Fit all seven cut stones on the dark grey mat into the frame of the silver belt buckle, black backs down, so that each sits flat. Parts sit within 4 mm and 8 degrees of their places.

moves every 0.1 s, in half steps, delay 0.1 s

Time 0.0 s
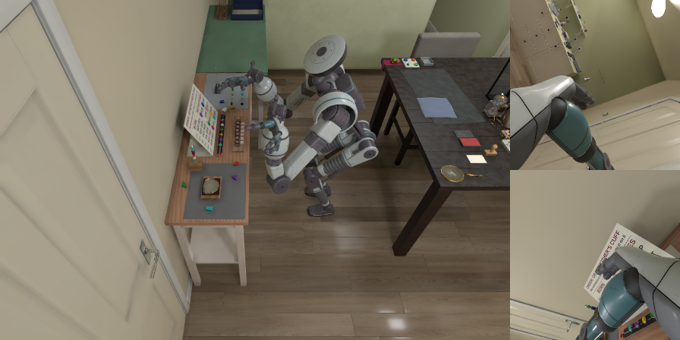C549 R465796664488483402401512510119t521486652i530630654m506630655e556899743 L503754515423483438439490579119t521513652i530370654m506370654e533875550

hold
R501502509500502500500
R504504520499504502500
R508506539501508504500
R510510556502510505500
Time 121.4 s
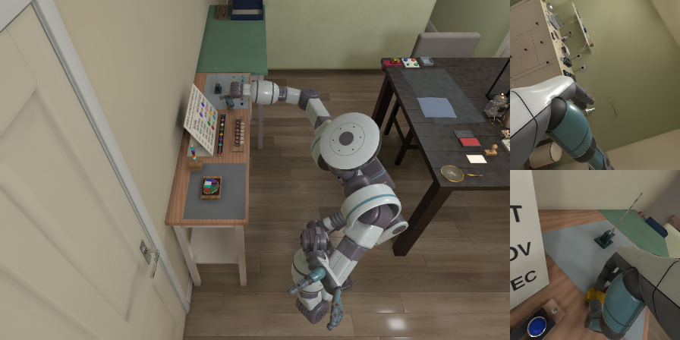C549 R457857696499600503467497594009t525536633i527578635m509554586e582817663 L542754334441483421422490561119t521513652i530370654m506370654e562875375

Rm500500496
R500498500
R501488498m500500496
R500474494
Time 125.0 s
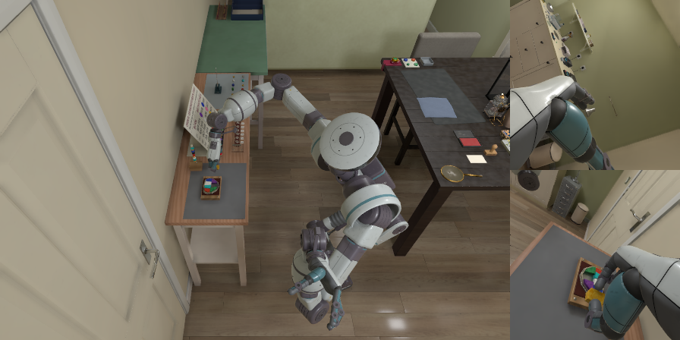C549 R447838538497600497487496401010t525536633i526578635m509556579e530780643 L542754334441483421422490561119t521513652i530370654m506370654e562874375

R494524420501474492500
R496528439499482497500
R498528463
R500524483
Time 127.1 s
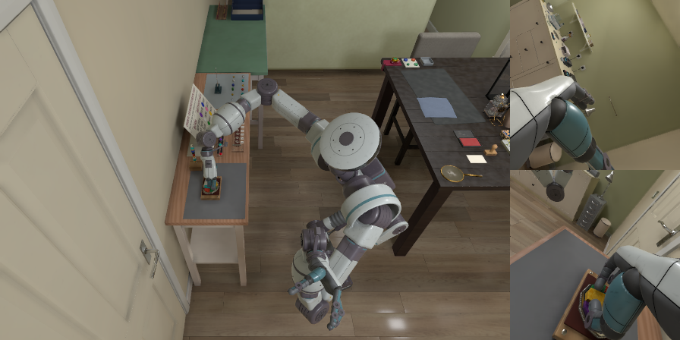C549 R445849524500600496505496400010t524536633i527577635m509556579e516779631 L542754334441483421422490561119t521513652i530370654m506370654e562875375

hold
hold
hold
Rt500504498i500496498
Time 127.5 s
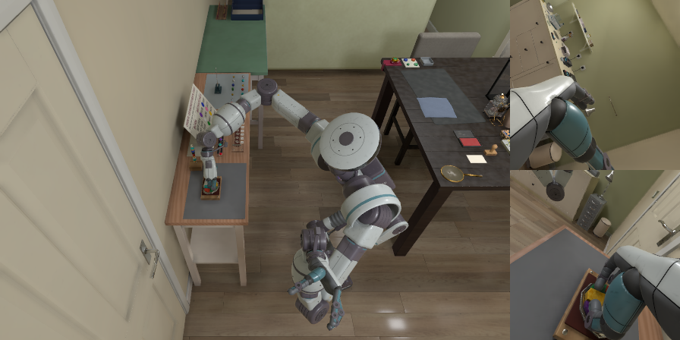C549 R445850524500600496505496400010t524536633i527577635m509556579e516779631 L542754334441483421422490561119t521513652i530370654m506370654e562875375

Rt500500499i500499500
Rt500499500i500501500
Rt500499500
Rt500498501i500502500
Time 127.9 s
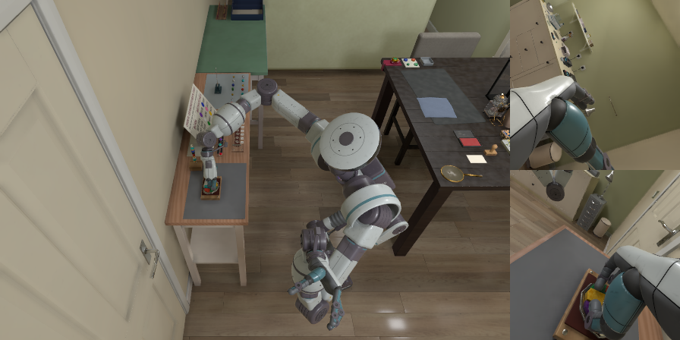C549 R445850524500600496505496400011t524535633i527578635m509556579e516779631 L542754334441483421422490561119t521513652i530370654m506370654e562875375

Rt500499500i499503500m500499506
R500498500t500501500i499503500m500498509
R500496500t500501500m500499508
R500488500m500500506
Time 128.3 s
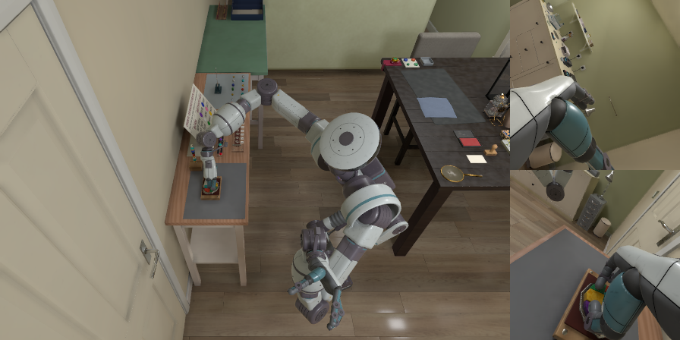C549 R445849524500600496505496400012t524535633i526581635m509554587e516779631 L542754334441483421422490561119t521513652i530370654m506370654e562875375

R500478500m500500505
R501460503
R500442506m500500503
R497422514t500497500i499503500
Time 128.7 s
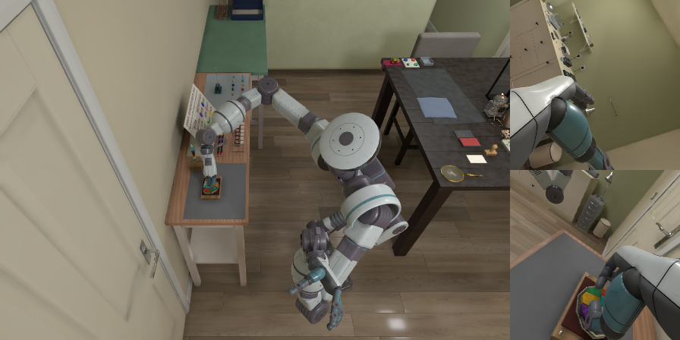C549 R445841524500600496505496400012t524535634i526581636m509554592e518777632 L542754334441483421422490561119t521513652i530370654m506370654e562875375

R496404524t500493500i499507500
R494404540t500490500i499510500
R492424561t499489504i498510504
R490456573503498499500t496489510i497510509
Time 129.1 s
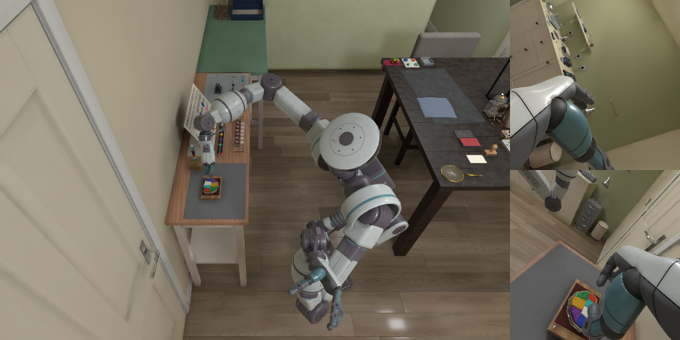C549 R444823532499600496505496400027t524525634i524591637m509554593e522773635 L542754334441483421422490561119t521513652i530370654m506370654e562875375

R488482572t496490514i497508513e522516522
R490496558t499491514i499506513e517518519
R492502542t502492509i499509509e512510513
R497500522t503491504i500507504
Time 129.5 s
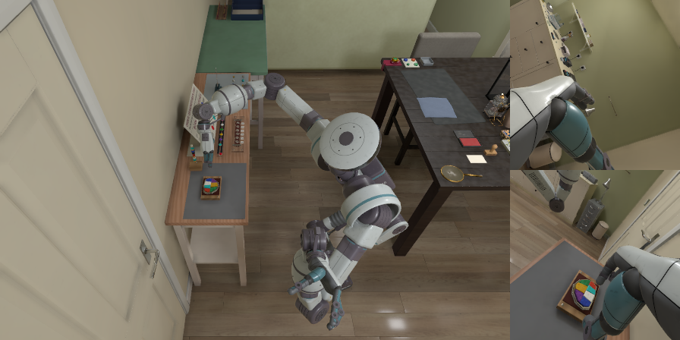C549 R442821545500600496506496400046t521512651i522603653m509554593e526775639 L542754334440483421422490561119t521513652i530370654m506370654e562875375

R499500508t501489502i500512502
Rt500488501i500512501
Rt500488500i500513500
Rt499489500i500511499
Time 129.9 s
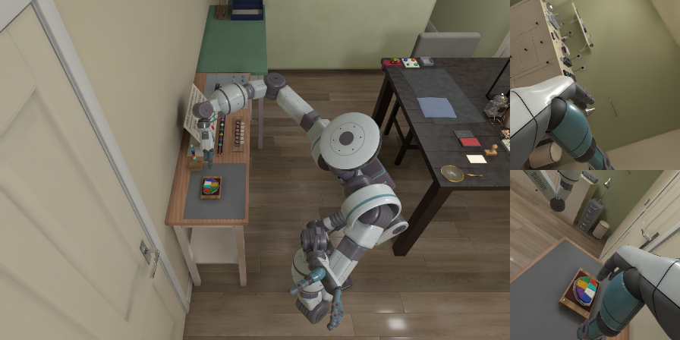C549 R442821546500600497506497400068t523498653i521619655m509554593e526775639 L542754334441483421422490561119t521513652i530370654m506370654e562875375

Rt499489499i500510498
Rt499492498
hold
hold
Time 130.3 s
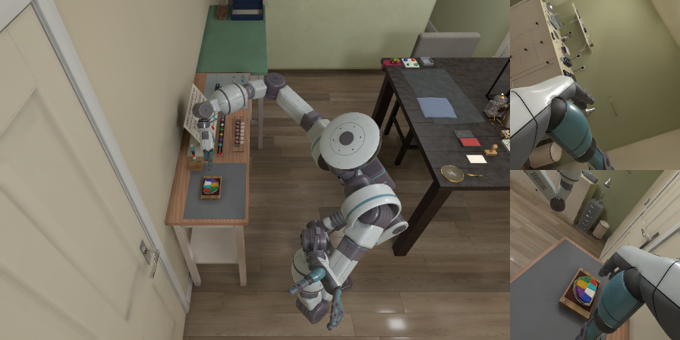C549 R442821546500600497506497400084t522487652i521628653m509554593e526775639 L542754334441483421422490561119t521513652i530370654m506370654e562875375

hold
hold
hold
hold
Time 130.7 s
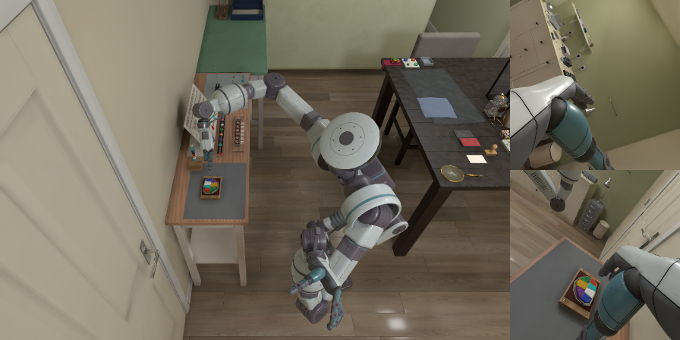C549 R442821546500600497506497400085t521486651i521628653m509554593e526775639 L542754334441483421422490561119t521513652i530370654m506370654e562875375

hold
hold
hold
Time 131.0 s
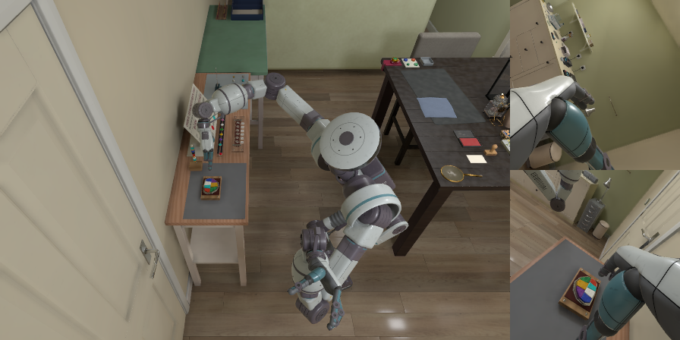C549 R442821546500600497506497400085t521486651i521628653m509554593e526775639 L542754334441483421422490561119t521513652i530370654m506370654e562875375

hold
hold
hold
hold
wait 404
done
